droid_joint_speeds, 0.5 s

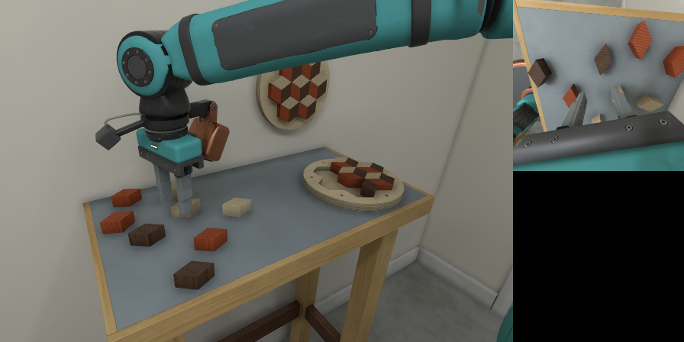R joints -53 -2 106 -1 76 111, 410 454 69, 0 -1 -100, 85 52 0, 45. Camera -51 461 342, 85 -28 -44, -30 -95 2

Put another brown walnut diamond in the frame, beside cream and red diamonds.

[-0.07, 0.07, -0.06, 0.00, -0.03, -0.04, 0.59]
